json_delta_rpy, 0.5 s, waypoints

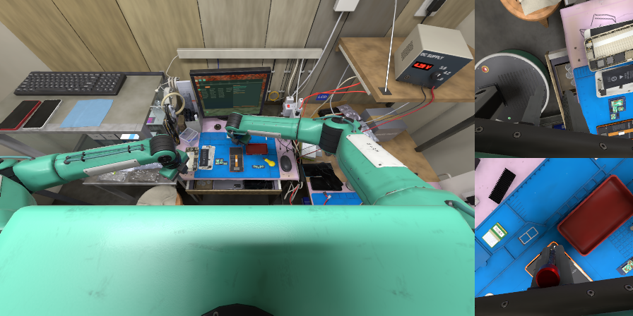R 615 -22 62, 21 -15 -97, -53 -84 2, 6. L 394 237 136, 0 1 -100, 91 -42 0, 27. Base. Head 0 60. Camera 120 2 765, 50 0 -87, 0 -100 0

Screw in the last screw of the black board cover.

{"right": {"position": {"x": 2.2, "y": -0.7, "z": -6.0}, "rotation": {"roll": -0.7, "pitch": -1.0, "yaw": -64.4}, "grip": 0.00}, "left": {"position": {"x": 0.4, "y": -0.2, "z": 0.3}, "rotation": {"roll": 0.3, "pitch": 0.2, "yaw": 0.1}}, "base": {"forward": -0.1, "left": 0.3, "turn_left": 0.0}}
